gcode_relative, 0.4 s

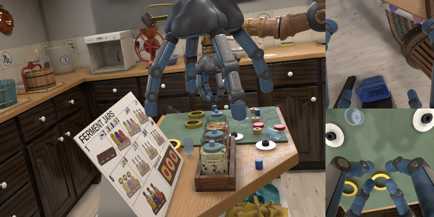R 428 -535 144, 0 1 -100, 100 10 0, 37, tips 0 -28 179, 28 0 179, 0 28 179, -28 0 179. L 712 191 345, 0 0 -100, 0 -100 0, 195, tips 0 110 179, 110 0 179, 0 -110 179, -110 0 179. Base. Camera 912 736 491, -19 -94 -26, -96 24 -14

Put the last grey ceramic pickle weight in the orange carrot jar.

T1 G91 G1 X-37.7 Y-92.4 Z-40.6 A0.0 B0.0 C0.0 S36.9
T2 G91 G1 X0.1 Y-0.4 Z0.0
